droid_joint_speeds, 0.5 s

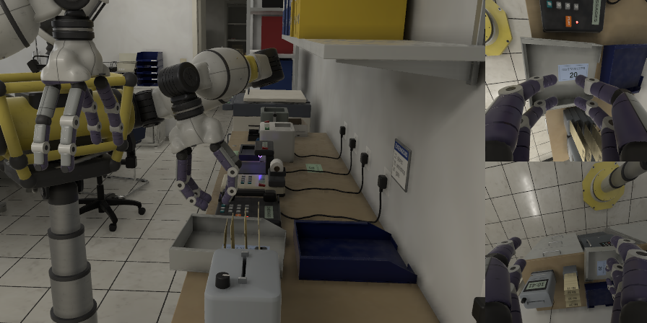R joints 113 28 -76 91 -68 112 123, 628 -169 1181, 0 0 -100, -61 79 0, 202, tips 29 -117 235, 29 116 235, -29 116 235, -29 -116 235. L joints 113 29 -97 108 -84 96 119, 659 188 989, 21 20 -96, 71 65 29, 40, tips 30 33 234, 29 -33 235, -29 -33 234, -29 33 235. Torso joints 520. Camera 1635 -585 1442, -72 64 -27, 66 75 1

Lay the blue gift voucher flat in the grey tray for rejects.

done
